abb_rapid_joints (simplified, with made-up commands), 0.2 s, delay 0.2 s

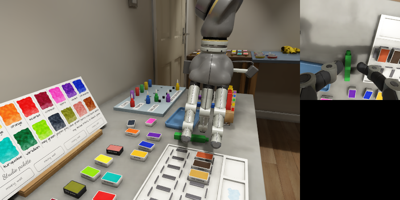R joints -16 58 58 126 -96 53 -18, 233 400 66, 2 6 -100, -71 71 3, 26, tips 0 -26 176, 30 120 161, 0 24 178, -30 122 159. Torso joints 829. Base. Camera -135 738 302, 84 -42 -34, -46 -89 -4
MoveAbsJ [-16.1,57.8,57.7,126.2,-95.7,52.7,-18.0], v10, fine, tool0;
g_MoveTo 26.3;
Set_thumb [0.0,-25.5,176.0];
Set_index [30.3,119.8,161.3];
Set_middle [0.0,24.1,178.1];
Set_ring [-30.3,122.2,159.3];
Set_torso [829.3];
Set_base [0.0,0.0,0.0];

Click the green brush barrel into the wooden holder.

MoveAbsJ [-18.9,61.2,53.4,124.6,-99.4,51.2,-15.2], v150, fine, tool0;
g_MoveTo 22.4;
Set_thumb [0.0,-22.5,176.0];
Set_index [30.3,125.0,157.0];
Set_middle [0.0,20.1,178.1];
Set_ring [-30.3,124.2,157.3];
